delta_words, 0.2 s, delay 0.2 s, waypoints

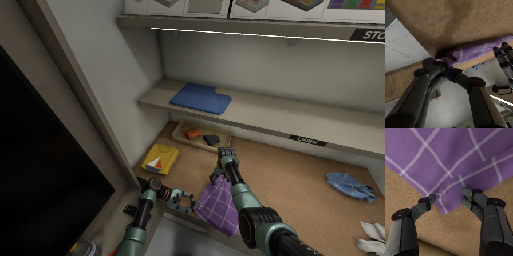R 156 785 421, -2 100 -1, -93 -2 -38, 48, tips 0 -33 145, 12 32 147, -12 32 147. L 8 769 272, 80 59 -11, 39 -37 85, 0, tips 0 1 144, 12 -3 148, -12 -1 146. Base. Head 0 42. Camera 1619, 0 67 74, 100 0 0

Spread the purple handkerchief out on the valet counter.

R left 3 down 2 near 6 ccw 11 close 2t500500500i500499500m500499500 L right 0 tipaway 0t500477485i500523487m500518489 B500500500
